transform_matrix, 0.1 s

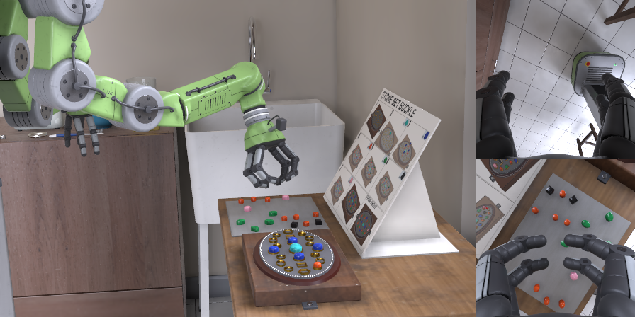R 528 -217 71, 6 -43 -90, -99 -15 1, 21, tips 18 -19 130, 18 19 130, -18 18 131, -18 -18 130. L 277 427 86, 0 0 -100, 0 -100 0, 126, tips 18 74 147, 18 -74 147, -18 -74 147, -18 74 147. Base. Camera -367 -1688 541, 46 86 -23, 87 -48 -4
right matrix: 0.144 -0.988 0.058 0.528 -0.891 -0.155 -0.426 -0.217 0.430 0.010 -0.903 0.071; gripper: 0.021; thumb: 0.018 -0.019 0.130; index: 0.018 0.019 0.130; middle: -0.018 0.018 0.131; ring: -0.018 -0.018 0.130
left matrix: 1.000 0.000 -0.002 0.277 0.000 -1.000 0.001 0.427 -0.002 -0.001 -1.000 0.086; gripper: 0.126; thumb: 0.018 0.074 0.147; index: 0.018 -0.074 0.147; middle: -0.018 -0.074 0.147; ring: -0.018 0.074 0.147
base: 0.000 0.000 0.000

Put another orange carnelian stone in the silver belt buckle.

right matrix: 0.165 -0.984 0.074 0.548 -0.891 -0.181 -0.416 -0.170 0.422 0.002 -0.907 0.062; middle: -0.018 0.019 0.130; ring: -0.018 -0.018 0.131
left matrix: 1.000 0.000 -0.002 0.277 0.000 -1.000 0.002 0.427 -0.002 -0.002 -1.000 0.086
